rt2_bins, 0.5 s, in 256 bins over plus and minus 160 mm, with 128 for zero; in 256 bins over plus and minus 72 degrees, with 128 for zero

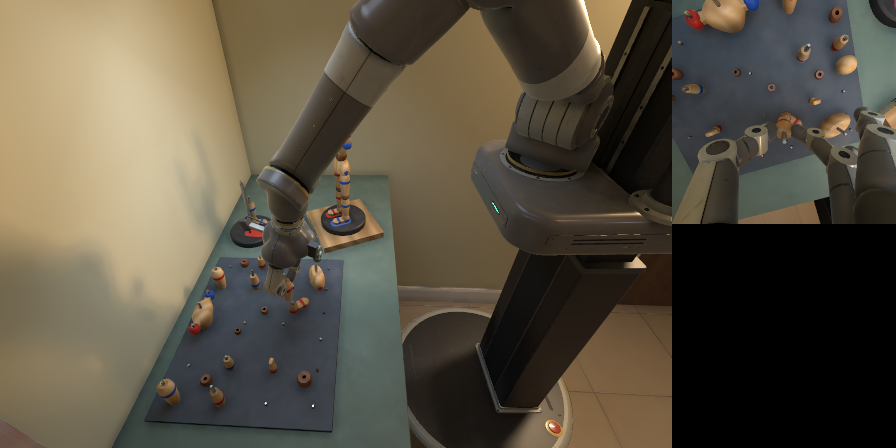R 576 91 120, 16 -8 -98, -38 -93 1, 16, tips 0 -21 175, 30 99 175, 0 18 178, -30 99 175. Base. Camera 432 596 692, 4 -77 -63, -100 -2 -4

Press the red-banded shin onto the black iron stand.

0 124 125 121 128 128 128 253 128 128 128 128 128 128 128 128 128 128 128 128 128 128 128
